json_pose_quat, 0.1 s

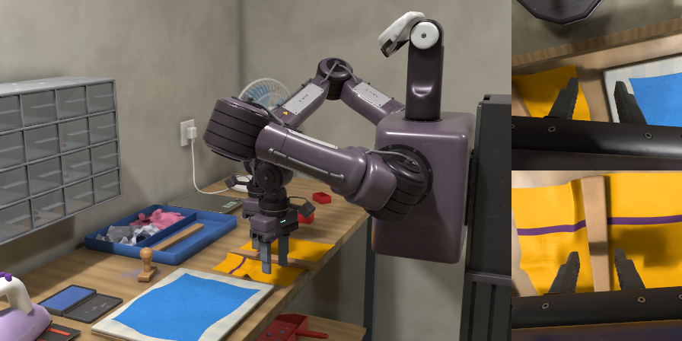R 440 -51 872, 0 0 -100, -6 -100 0, 42. L 342 104 884, -1 0 -100, 35 94 0, 44. Base. Camera -99 1254 1405, 38 -89 -24, -92 -39 -1
{"right": {"position": [0.440, -0.051, 0.872], "rotation": [0.001, -1.000, 0.029, -0.001], "gripper": 0.042}, "left": {"position": [0.342, 0.104, 0.884], "rotation": [0.004, -0.176, -0.984, 0.001], "gripper": 0.044}, "base": [0.000, 0.000, 0.000]}

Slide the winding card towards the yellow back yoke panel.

{"right": {"position": [0.440, -0.051, 0.869]}, "left": {"position": [0.343, 0.104, 0.884]}}
